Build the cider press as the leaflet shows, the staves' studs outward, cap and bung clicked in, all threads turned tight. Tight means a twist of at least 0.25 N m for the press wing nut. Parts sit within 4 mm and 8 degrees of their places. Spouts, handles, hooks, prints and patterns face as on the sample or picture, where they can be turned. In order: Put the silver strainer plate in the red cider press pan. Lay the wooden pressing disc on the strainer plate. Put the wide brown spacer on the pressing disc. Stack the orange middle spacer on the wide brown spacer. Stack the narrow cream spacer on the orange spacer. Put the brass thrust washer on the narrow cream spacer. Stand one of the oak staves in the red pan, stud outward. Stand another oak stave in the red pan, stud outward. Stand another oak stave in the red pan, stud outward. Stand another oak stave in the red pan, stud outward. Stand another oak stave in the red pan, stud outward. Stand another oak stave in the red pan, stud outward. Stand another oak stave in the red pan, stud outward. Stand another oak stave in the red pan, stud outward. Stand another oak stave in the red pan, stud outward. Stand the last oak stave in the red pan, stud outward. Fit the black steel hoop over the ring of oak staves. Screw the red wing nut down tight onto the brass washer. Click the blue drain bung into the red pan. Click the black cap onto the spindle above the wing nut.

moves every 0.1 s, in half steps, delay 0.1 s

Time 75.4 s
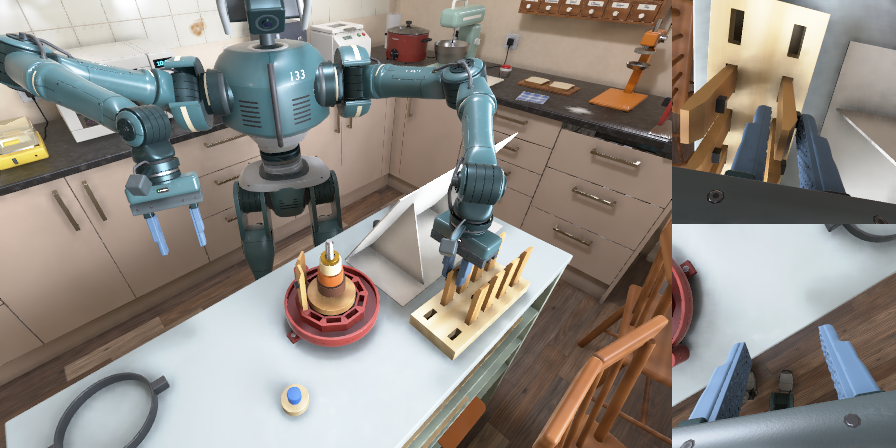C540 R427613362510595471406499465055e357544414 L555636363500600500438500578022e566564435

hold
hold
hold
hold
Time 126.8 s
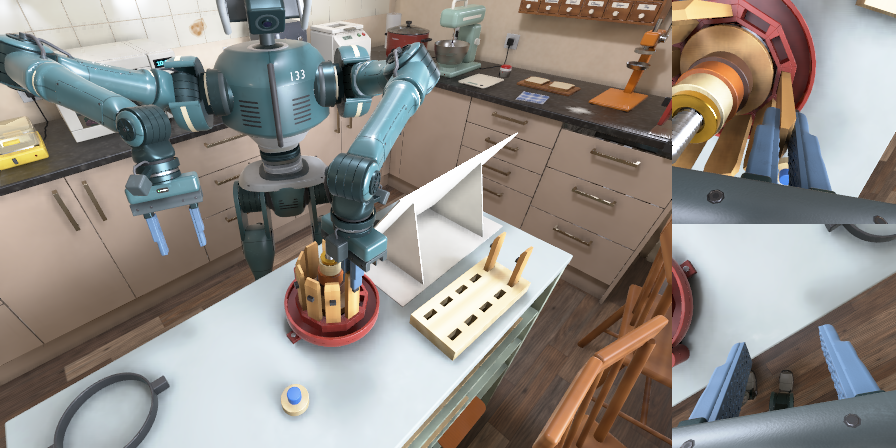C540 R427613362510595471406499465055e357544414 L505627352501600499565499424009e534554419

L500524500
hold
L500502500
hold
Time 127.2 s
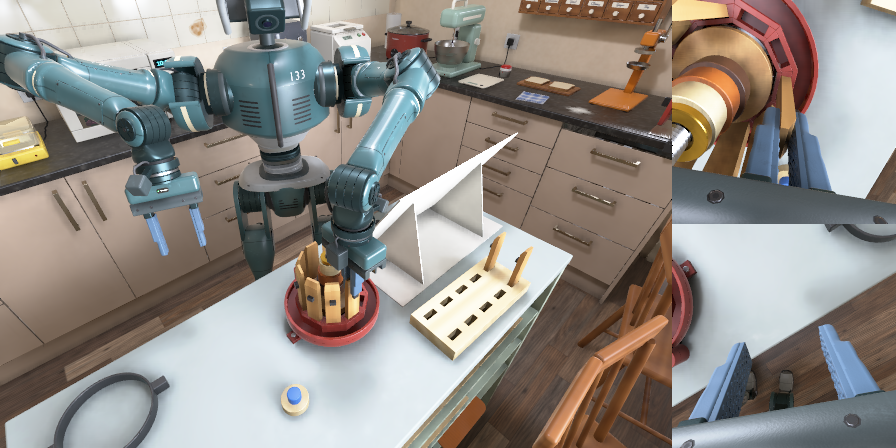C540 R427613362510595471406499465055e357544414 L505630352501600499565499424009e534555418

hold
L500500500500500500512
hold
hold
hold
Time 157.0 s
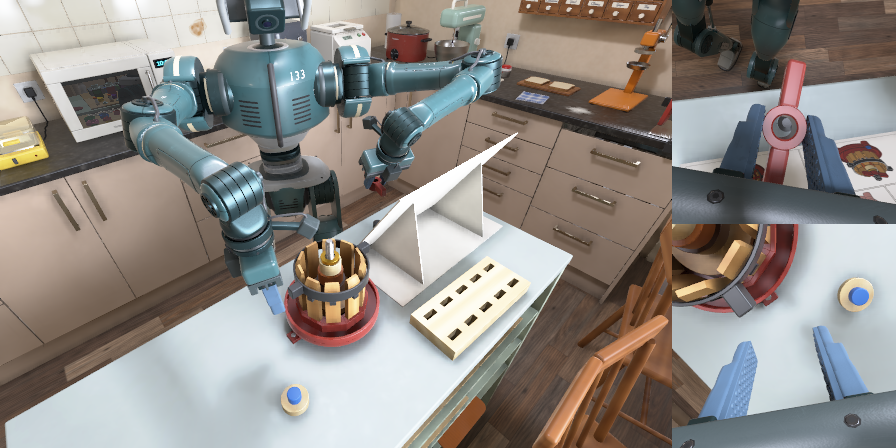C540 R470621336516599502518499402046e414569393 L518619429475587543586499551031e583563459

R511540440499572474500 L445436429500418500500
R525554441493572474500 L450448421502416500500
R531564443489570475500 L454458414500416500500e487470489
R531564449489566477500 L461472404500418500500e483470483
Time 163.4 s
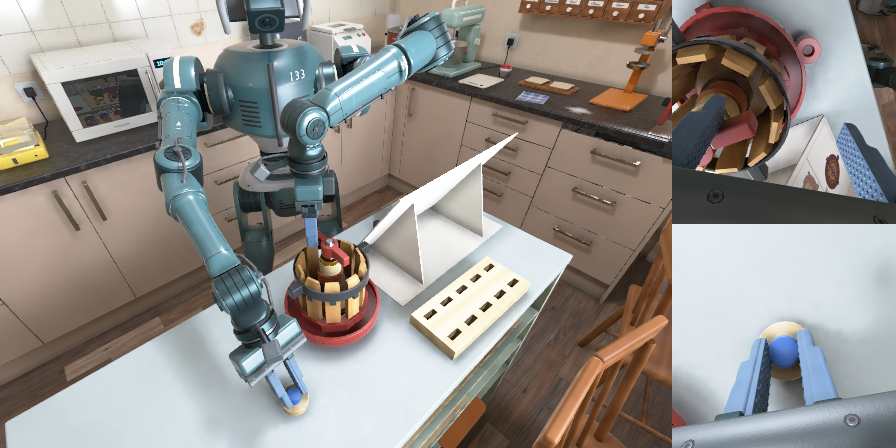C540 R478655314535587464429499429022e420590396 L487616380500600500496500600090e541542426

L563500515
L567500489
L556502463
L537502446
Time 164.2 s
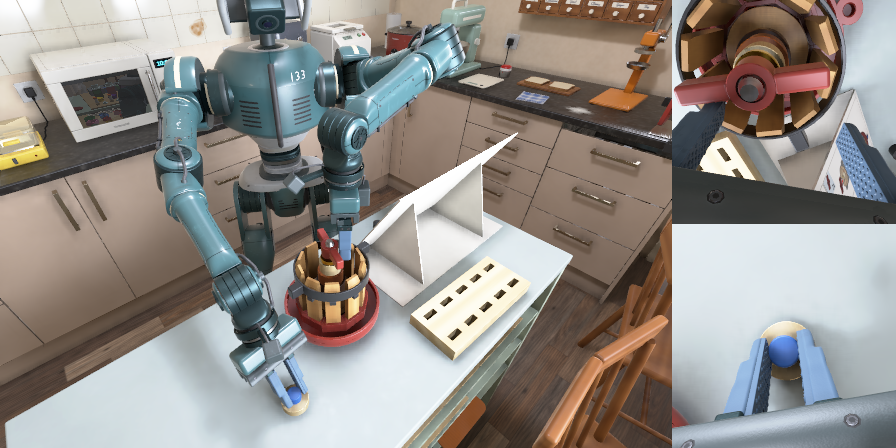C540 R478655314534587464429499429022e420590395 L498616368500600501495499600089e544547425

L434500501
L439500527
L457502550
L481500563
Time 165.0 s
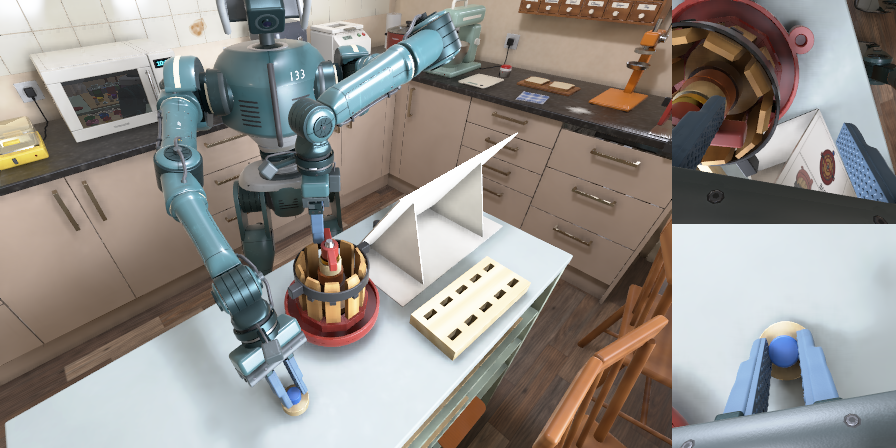C540 R478655314535587464429499429022e420590396 L492616384500600500496500600090e548542430

L565502483
L552502461
L529502441
L503502434
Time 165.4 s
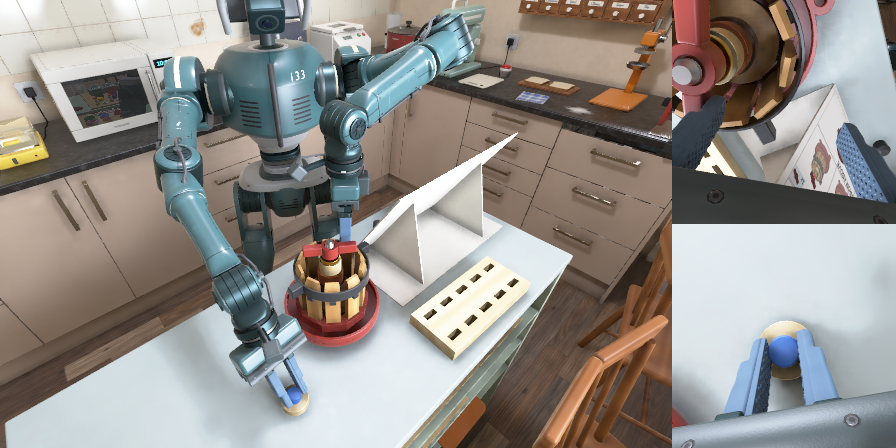C540 R478655314534587464429499429022e420590395 L502617377500600500496500600089e551544431

L475500439
L452500454
L437500479
L434502505
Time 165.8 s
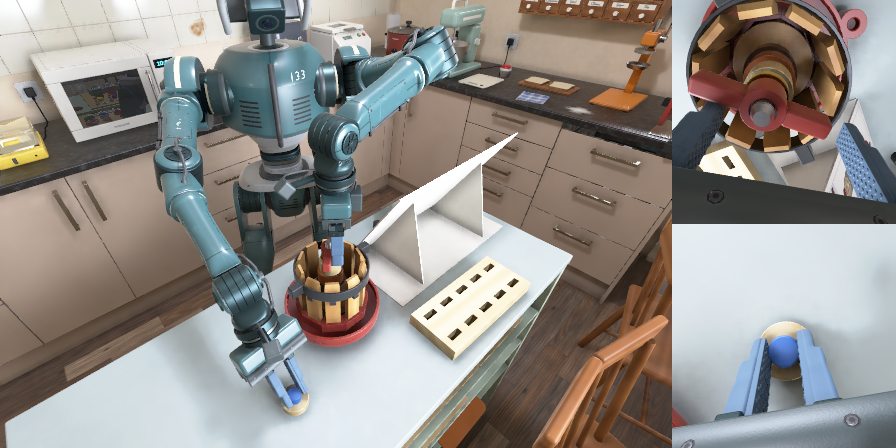C540 R478655314534587464429499429022e420590395 L494617367500600501495499600090e541547424

L442502533e478482499
L459500554
L487500563
L515500565
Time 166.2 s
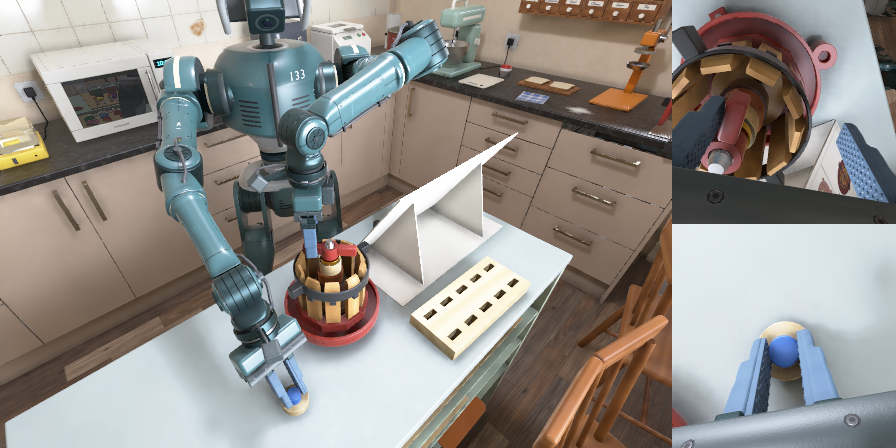C540 R478655314535587464429499429022e420590396 L485617377500600500495500600090e540543425

L541500552
L559502531
L566502503
L563500479
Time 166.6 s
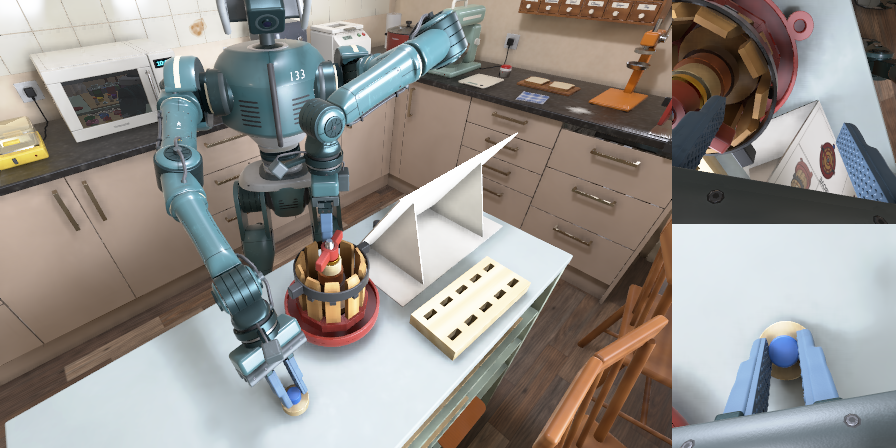C540 R478655314535587464429499429022e420590396 L496617384500600500496500600090e551542432

L546502454e504510498
L525502437
L493500436
L471500440
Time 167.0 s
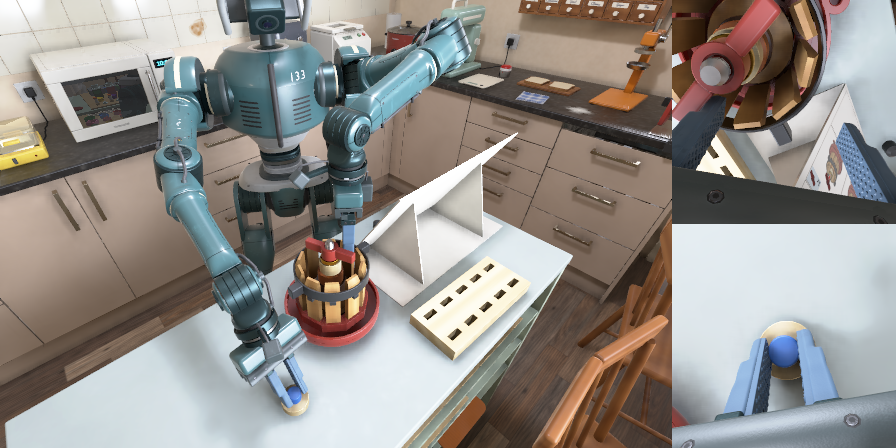C540 R478655314534587464429499429022e420590395 L502618372500600501495499600089e548546428

L454502458
L449502479
L452500496
L462500506
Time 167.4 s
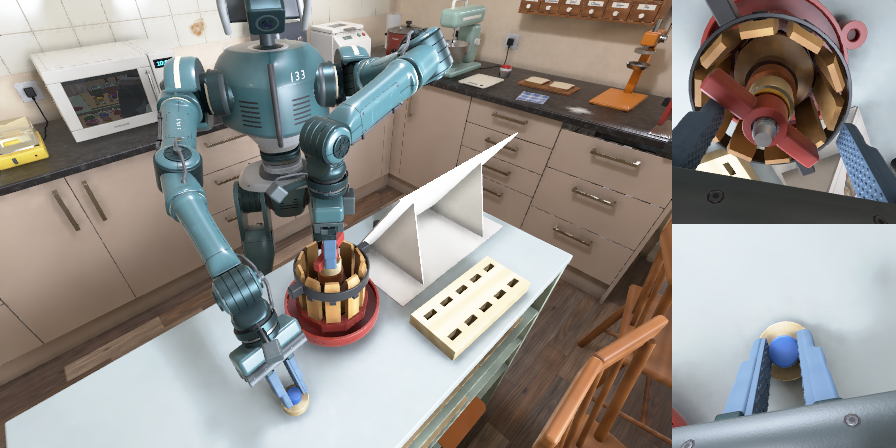C540 R478655314534587464429499429022e420590395 L492618367500600500495500600090e539548423

L471500513
L475500515
L477500513
hold
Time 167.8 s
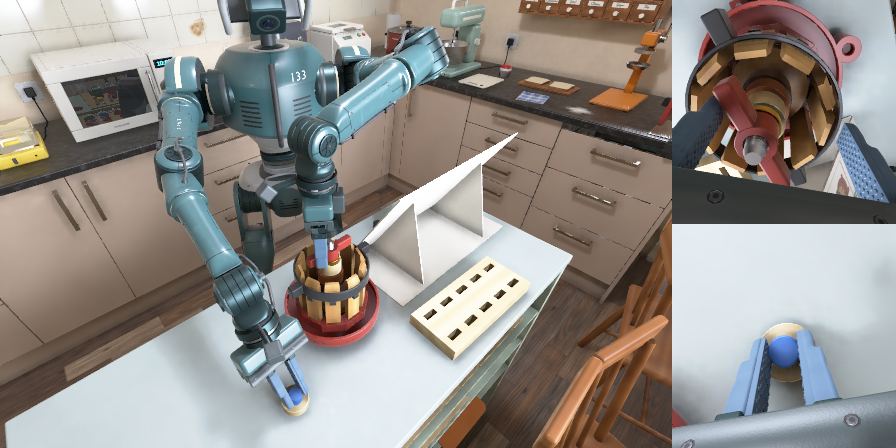C540 R479655314534587464429499429022e420590395 L490618367501600499492501600091e538547423

hold
L477498517
L473498519
L473498519
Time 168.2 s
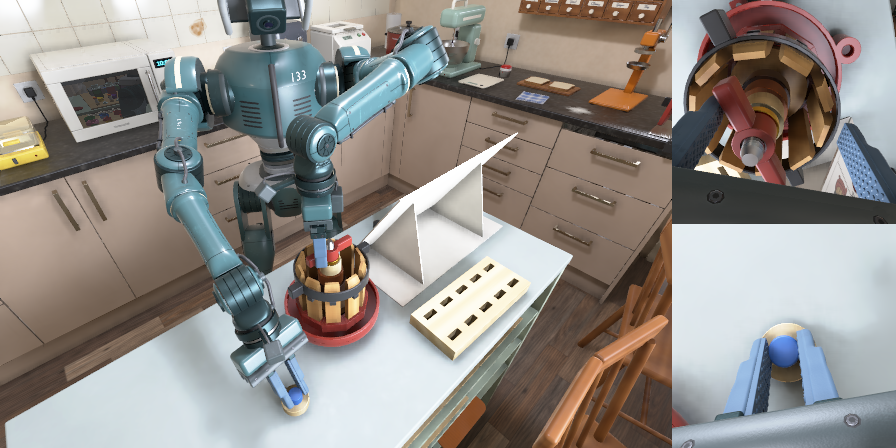C540 R479655314535587465429499429022e420590395 L490618368502600499491501600091e538546423

hold
hold
R496482502 L488494507
R494464504 L496488500
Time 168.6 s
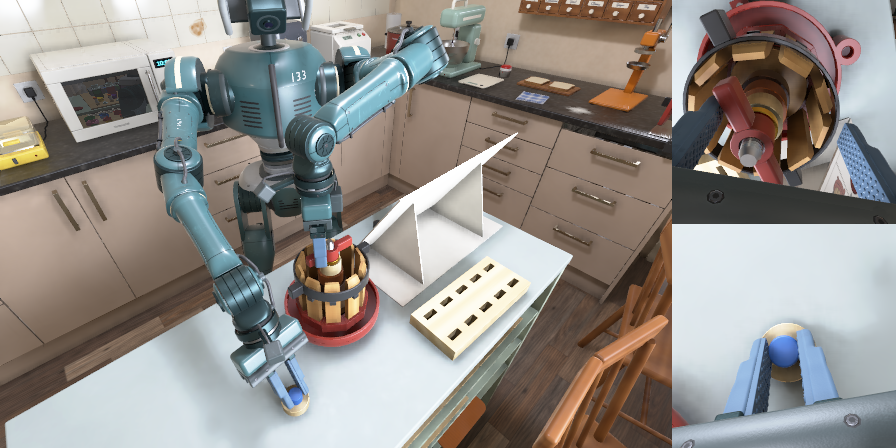C540 R479654314534587465429499429022e419590395 L490618368501600499491501600090e538546423

R483454511 L498468498
R473458525e427446482 L500450500500506502465
R462462544500502500500 L502450504500506502500
R457464560 L504462506500506502500
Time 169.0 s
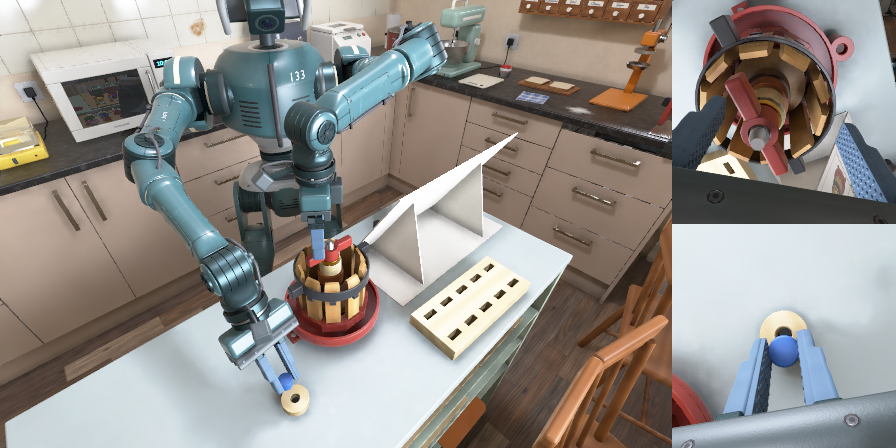C540 R473645319534587463429498430022e404578392 L490610367500600500495500600080e538544424

R460470578500502500500 L511476517500508502500
R465476598502504500500 L522484539500514504500
R474482617502504500500 L537488566500520506500e568482545
R486488625 L550492591502526508500e587486562
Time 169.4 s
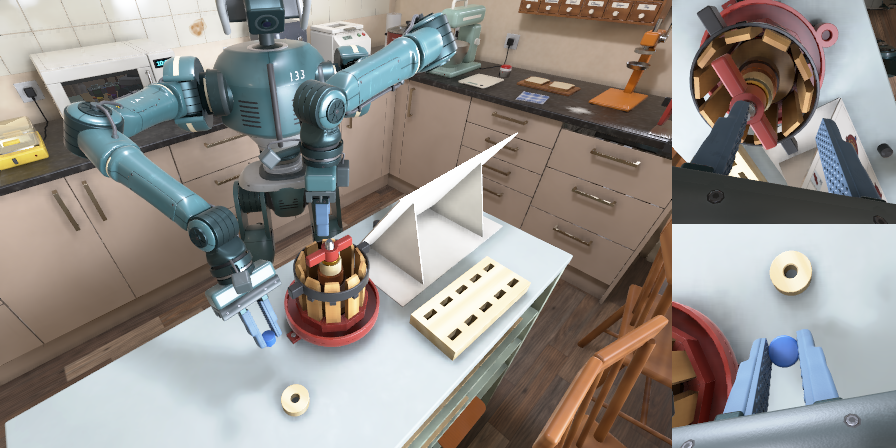C540 R466640339534586462427499432022e386564394 L494606375497600500505500600055e547541430

R496496628502502500500 L555504605501530510500e597500571
R506500626502504500500 L557518609503532510500e598516575
R518500623500504502500 L557536607503534510500e590530575
R532502616500504502500 L553554601505534510500
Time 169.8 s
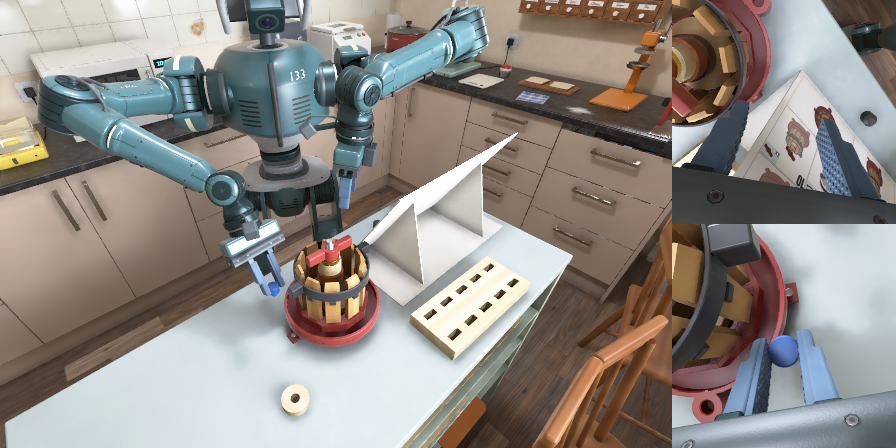C540 R467639366533586462425499434022e382557397 L506609398490599503529501596055e568544446

R543502598 L549570593505534510500
R545504570502502500500 L546582584506532508500
R538510544 L542590580506532508500
R523520521 L538592576508530508500e539556552
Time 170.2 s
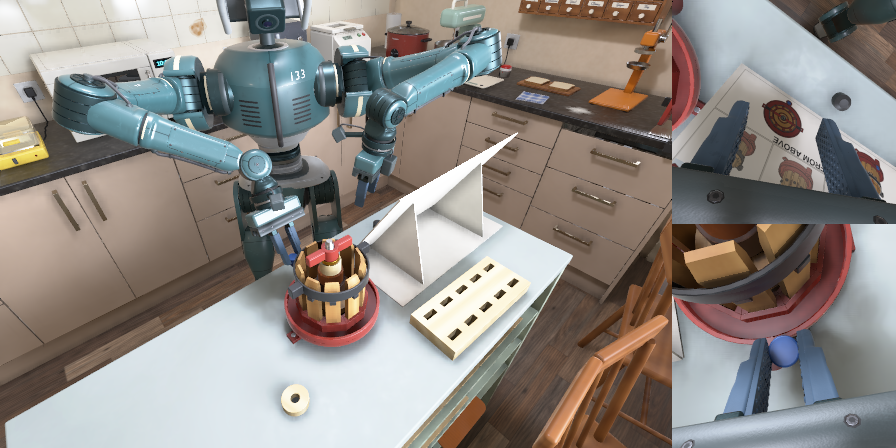C540 R475639381532587462424499435022e389557395 L515624415485598508549500587055e579553456

R510524508 L536590574508528506500
L535582566506526506500e528558549
L529566554504522504500e522552545
L520546539504516502500e513530529
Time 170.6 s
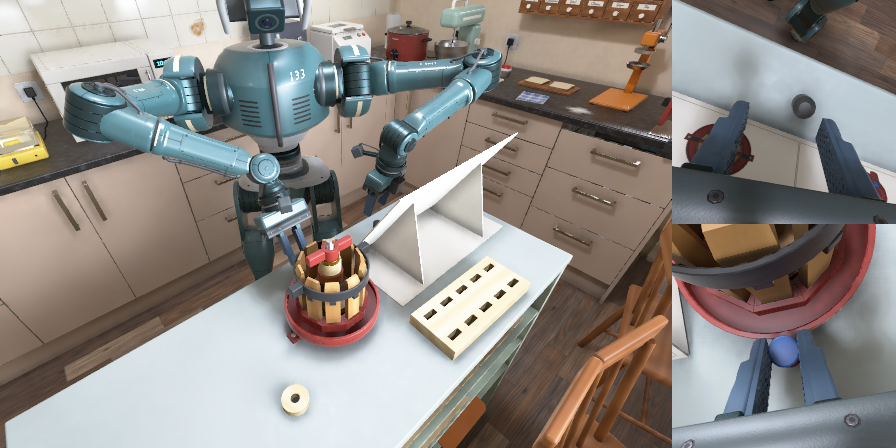C540 R477643383532587462424500435022e393560394 L524644432482597517567500574055e587568470

L511526523502510502500
R500500498 L506510508
hold
hold
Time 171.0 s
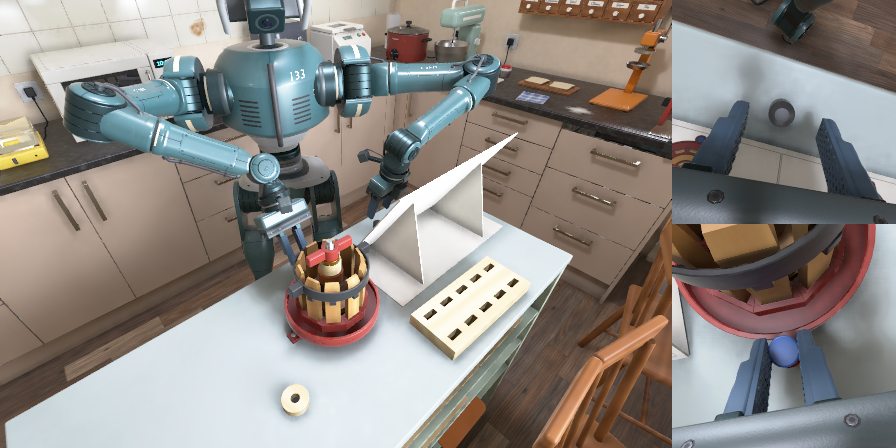C540 R477643383532587462424500435022e393560394 L525647435481597518570500571055e588571473

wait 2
R500508500 L500518500500500500482
R500518500 L500536500e499520490
R500524500498502500500 L500544500e499526490
R502520500498502498512 L500544500
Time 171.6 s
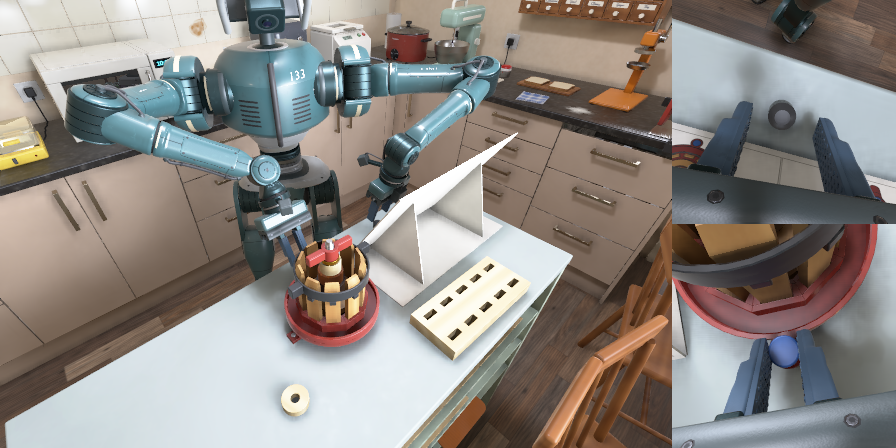C540 R477645383532587462424500435022e394562393 L525652435482597519570500571041e588574471

R500514502 L500538500
L500528500500500500463
L500516500
hold
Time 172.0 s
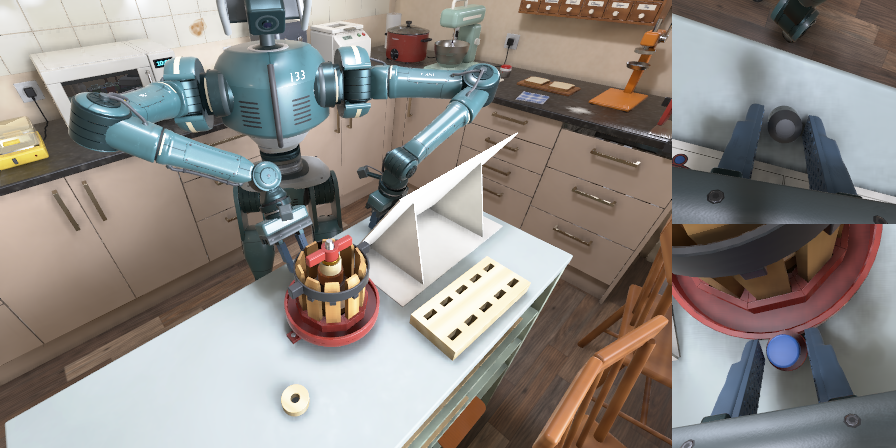C540 R477648383533586461423500436034e394564393 L525659435482596519570500571028e588576469

L500502500
R500498500
R500488500502500502500
R500478498506500506500
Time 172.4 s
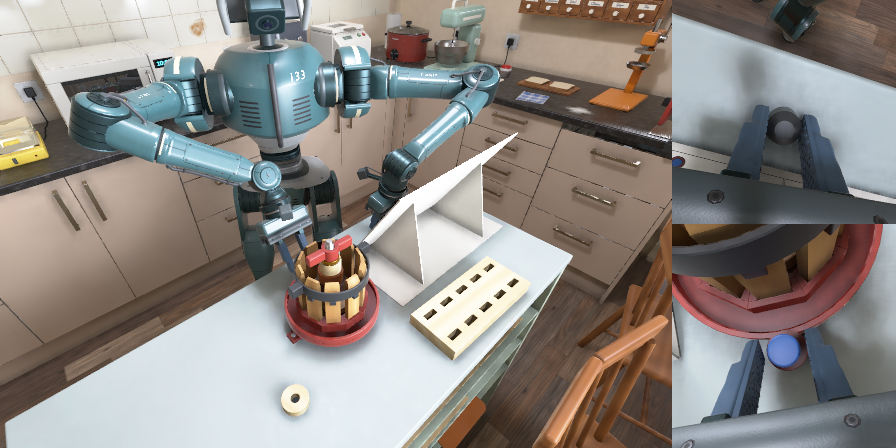C540 R477647383532586461424500436034e394563393 L525659435482596519570500571025e588576469

R500480496519500517500
R502484496529500525500
R504486498529500525500e536478504
R502490500525500519466e528490501
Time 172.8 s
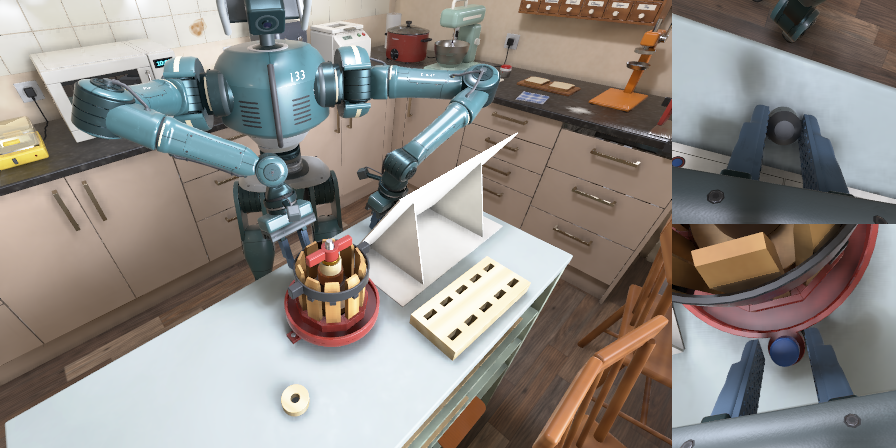C540 R477643382518596477423499436034e399558394 L525659435482596519570500571025e588576469

R500494500515500511500
hold
hold
R500502502
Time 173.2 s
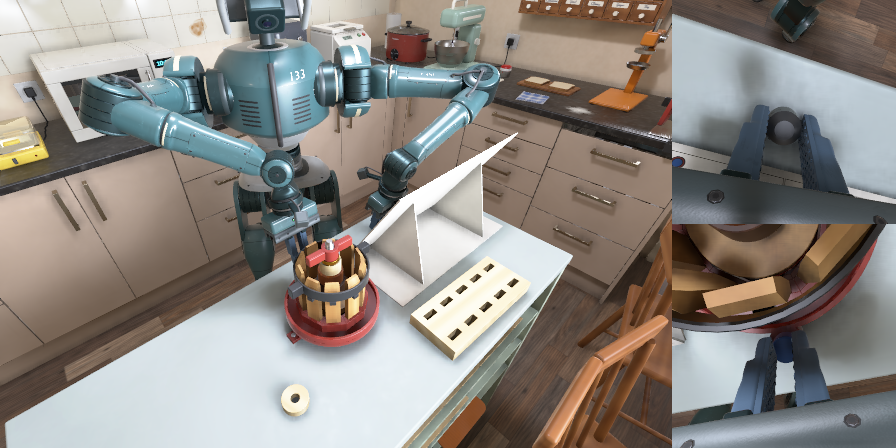C540 R477642382513598483423499436005e401557394 L525659435482596519570500571025e588575469

hold
hold
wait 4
R500508500
R500516500
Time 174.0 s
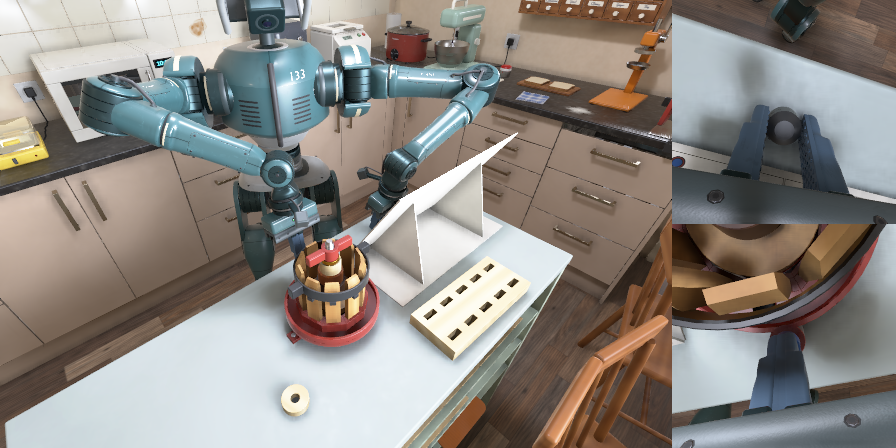C540 R477642383514598483423499436000e401558394 L525659435482596519570500571025e588575469

R500524500
R500528500
R500538500
R500544500
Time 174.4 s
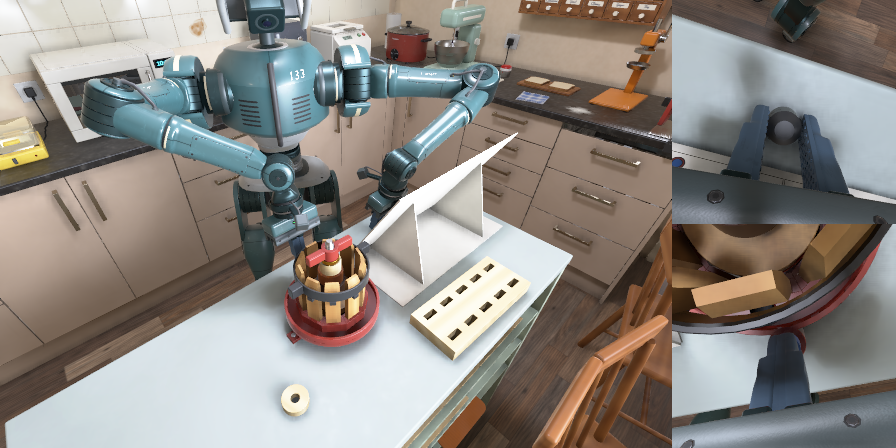C540 R477645383514597482423499436000e402559394 L525659435482597518570500571025e588575469

R500542500
hold
hold
R500548500
R500554500
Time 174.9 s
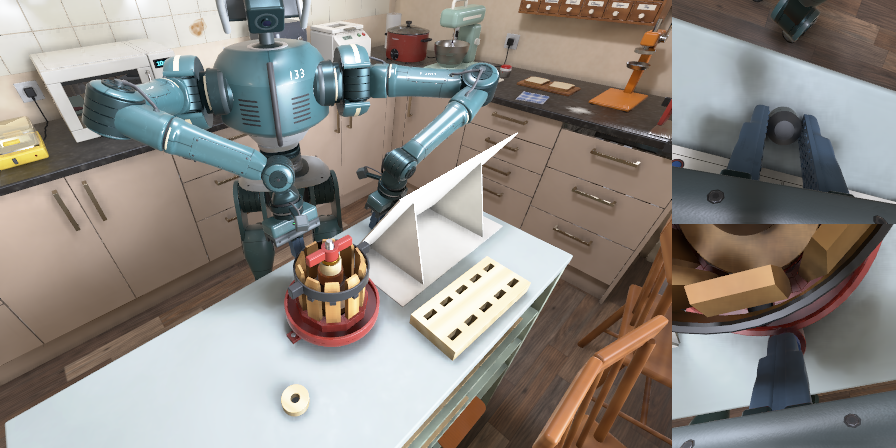C540 R477645383514597482423499436000e402560394 L525659435482597518570500571025e588575469

R500556500
hold
R502504494502500500510
R502504494502500500505
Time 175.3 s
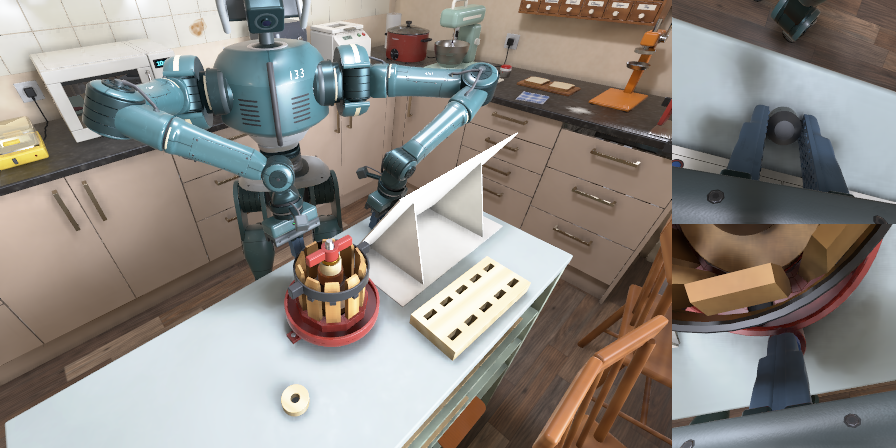C540 R477645383514597482423499436000e402560394 L525659436482597518570500571025e588576469

hold
hold
hold
R498492508502500502540 L498484496500502500500
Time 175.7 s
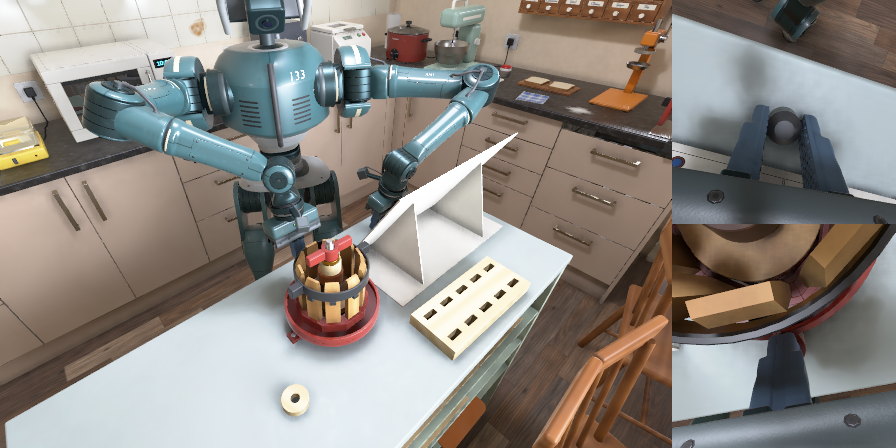C540 R477645382514597482423499436000e402560394 L525659435482597519570500571025e588576469

R493482520502498502540 L497460490500504500500
R482478539504498502540 L487434471500512500500
R473484563506500504540 L478416451500522500500
R464490584508500506539 L471402436500530500500e473452437
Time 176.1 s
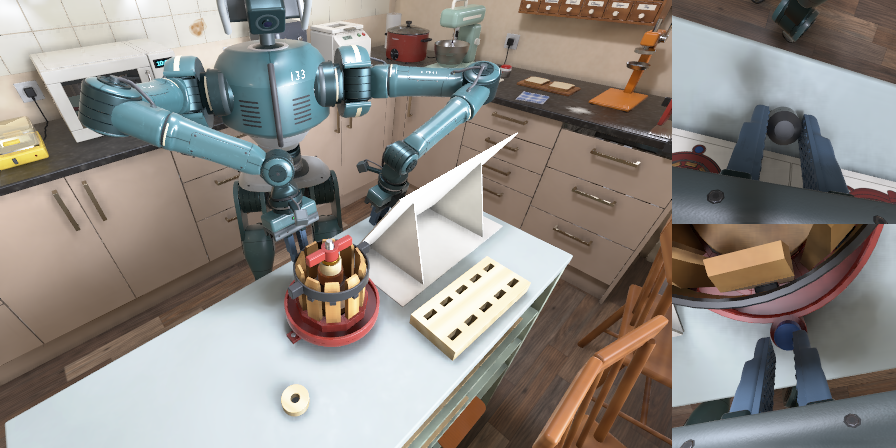C540 R475642388512598485424499435025e399556395 L523649431483597520575500566025e586571465

R457490598508500508500 L469394430500532500500e465444432
R457488598508500508500 L470390428500532500500e459446434
R462490588508500506500 L468392428500532500500e453450436
R471494565506500504500 L466396422500534500500e445454433
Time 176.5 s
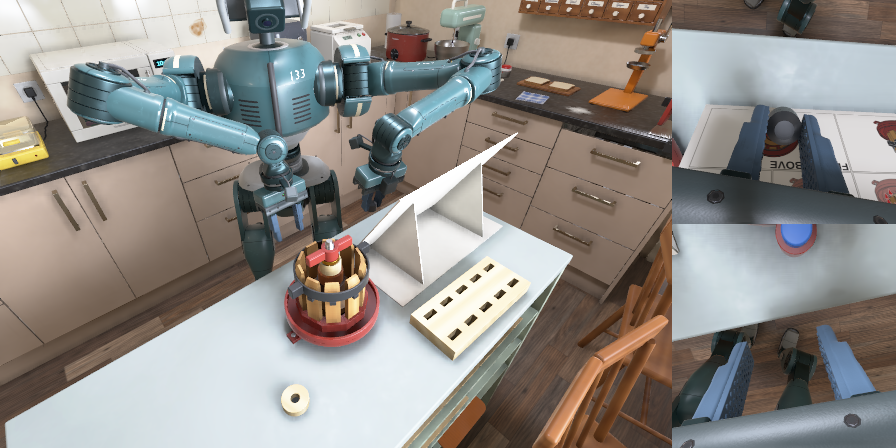C540 R466640409507599490424499435060e397551396 L517626415488597523588500547025e577559450

R482496539504500502500 L464404416500534500500e435456431
R491498520504500502500 L459422404500534500500e422464424
L453444392498536500500e408476417
L450470383498536500500e396494415
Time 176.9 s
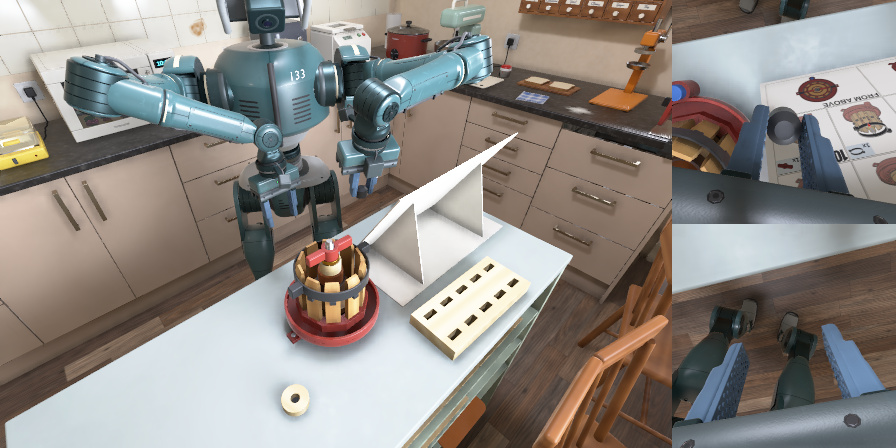C540 R463639416505600493424499435060e397550397 L508606396494596526597500523025e561552434

L450492379498534500500e386508420
L454506388498530500500e383518430
L461512404498524500500e391522446
L473518435498516500500
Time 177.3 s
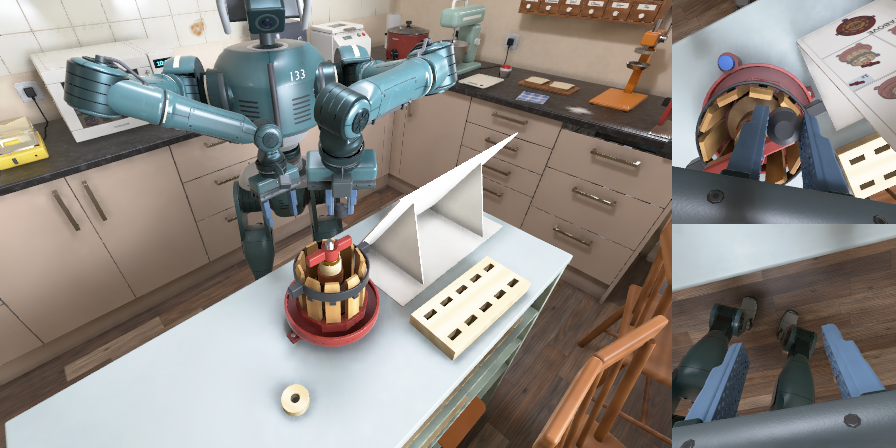C540 R463639416505600493424499435060e397550397 L497604372499596527600501499025e536554419

L488522463498510498500
L499516484
L502508494
hold
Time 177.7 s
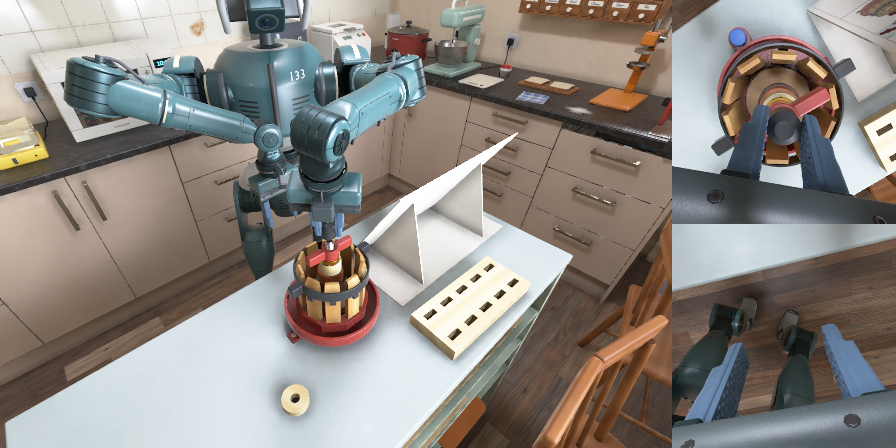C540 R463639416505600493424499435060e397550397 L495607365502597526600500492025e529557417

hold
L500504498
L500508496
L500514496
